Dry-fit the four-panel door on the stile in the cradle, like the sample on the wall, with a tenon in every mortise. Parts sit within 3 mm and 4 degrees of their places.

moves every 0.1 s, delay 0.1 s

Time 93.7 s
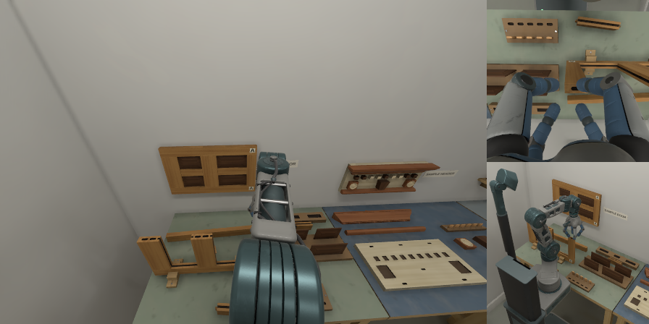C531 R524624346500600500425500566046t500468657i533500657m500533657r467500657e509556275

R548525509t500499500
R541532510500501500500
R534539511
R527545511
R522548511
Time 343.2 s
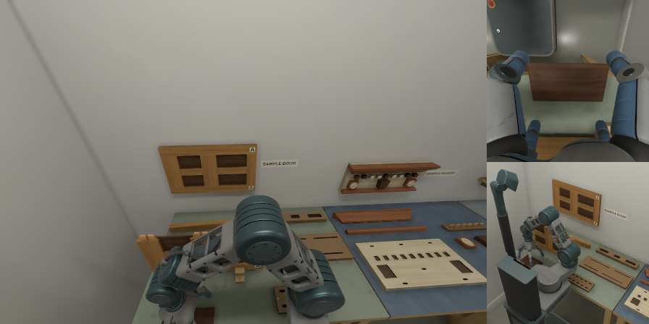C531 R453678298500600500425500566160t500410658i589500657m500589657r411500658e506565300

hold
hold
R501494490t500511500i488500500m500488500r511500500
R502488479
R502486475t500511500i488500500m500488500r510500500
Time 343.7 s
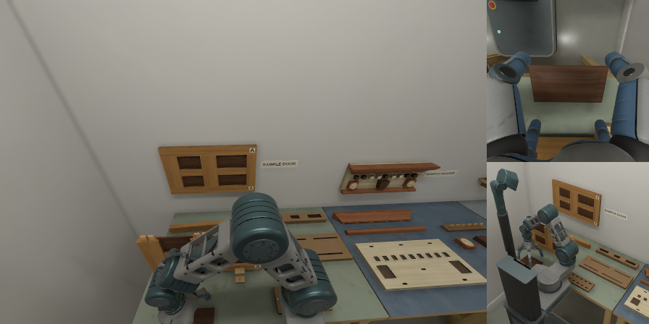C531 R453676293500600500425500566143t500419658i581500658m500581658r418500658e506563298

R501487477501501500500t500510499i489500499m500489499r510500499
R501493483507501501500t500510500i488500500m500488500r510500500e491487488
R501500489514500501500t500511500i488500500m500488500r510500500
R498505493518500500500t500512500i487500500m500487500r511500500
R501504495519500501500t500511500i488500500m500488500r511500500
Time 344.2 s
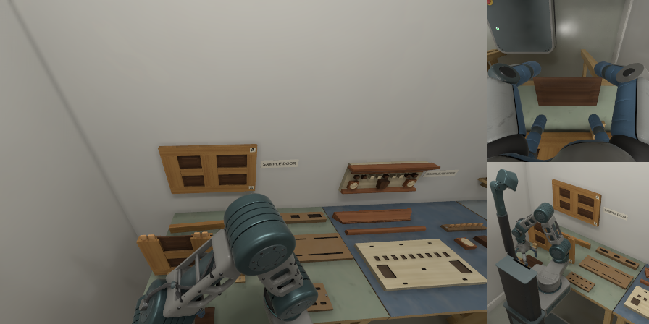C531 R453673286500599517426488566111t500435658i564500657m500565657r432500658e503559290

R502504495518500501500t500511500i488500500m500488500r511500500
R500504494518499501500t500512500i488500500m500488500r511500500
R500504494519499501500t500512500i488500500m500488500r511500500
R501504494519500501500t500512500i488500500m500488500r512500500
R500505494518500501500t500512500i488500500m500488500r512500500
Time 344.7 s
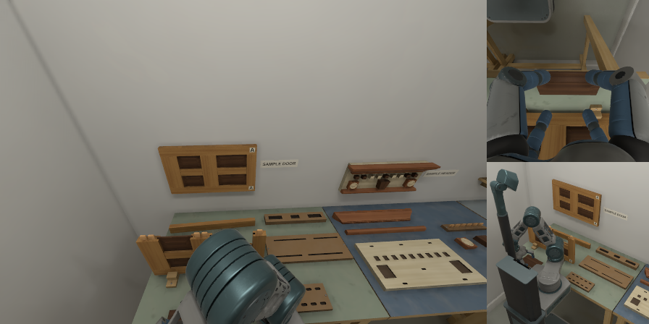C531 R453675284498587549426466558076t500453658i547500658m500547658r449500658e493563273

R500505494518500501500t500513500i488500500m500488500r513500500
R501505494518500502500t500506500i493500500m500490500r513500500
R501505494518500502500t500506500i495500500m500495500r507500500
R500505495518500501500i496500500m500496500r507500500
R500505495518500501500t500505499i494500499m500495499r505500498
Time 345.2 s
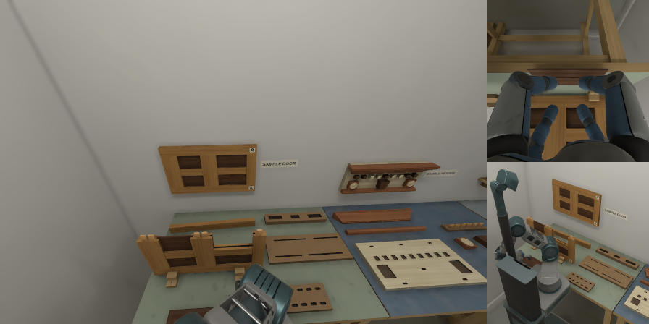C531 R453677282496567574427447544051t500466658i536500658m500535658r463500658e483574250

R500505495518499501500t500510496i485500495m500485495r515500495
R501505495518499501500t500500499i499500500m500499500r501500500
R501506495517500501500t500497501i503500501m500503501
R501506495517500501500
R501505495518500501500
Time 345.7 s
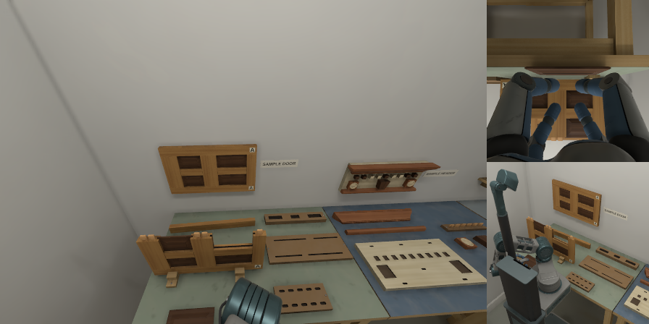C531 R454679279495539592428435524046t500467657i532500657m500532657r467500657e478592228

R500505495518500501500r499500500
R500506496518500501500e490542456
R500507496517500501500
R500511497510499501500
R501516500
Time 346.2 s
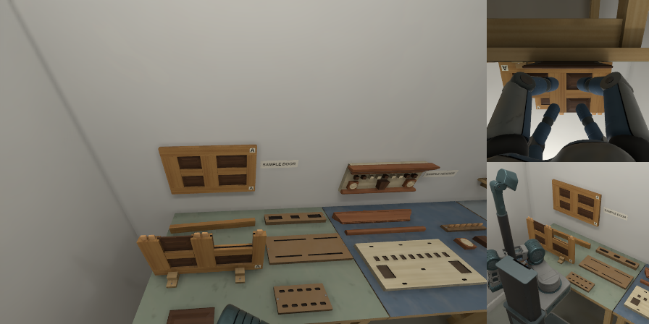C531 R454683278495510599429430503048t500467658i533500657m500533657r467500657e474614209

R501519501500500500500
R500519500
R499519500
R500518501
R500511500
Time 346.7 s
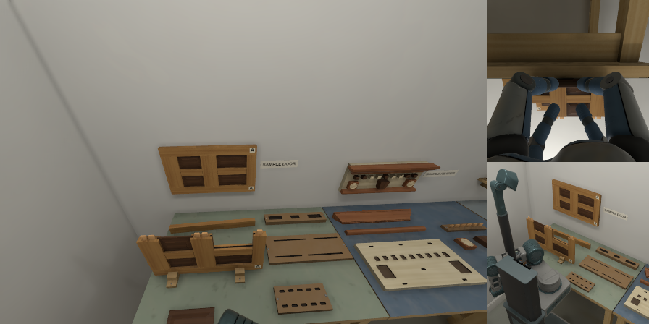C531 R454693278495510599429429503048t500467658i533500657m500533657r467500657e473624207

R500504500
hold
R500500500
R500500501
R500499506501500500500
R499499512502500500500
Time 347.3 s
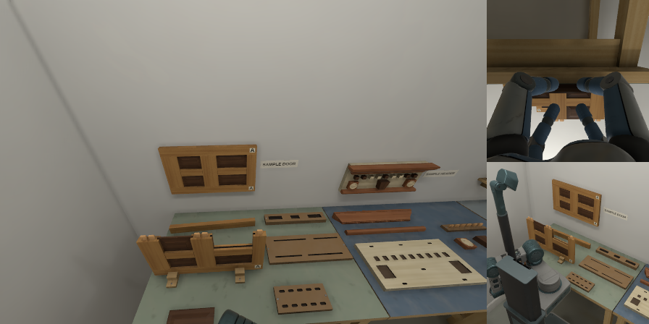C531 R454694279494510599429430503048t500467658i533500657m500533657r467500657e473625208

R499500516503500500500
R500500516503500500500
R499499515503500500500
R499499514503500500500
R500500509
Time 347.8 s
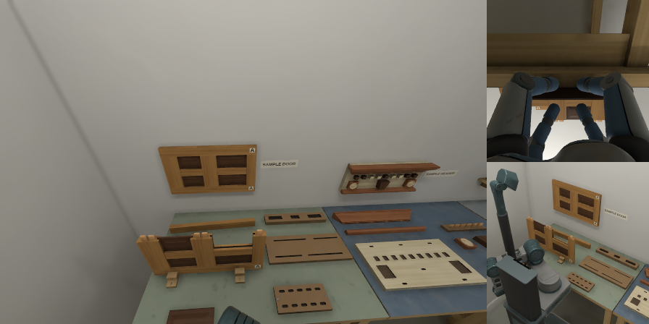C531 R453693287495504600429430499048t500467658i533500657m500533657r467500657e470629211

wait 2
R500500500
Rt500505500i495500500m500495500r505500500
hold
Rt500505500m500495500r505500500
Rt500505500i495500500m500495500r505500500
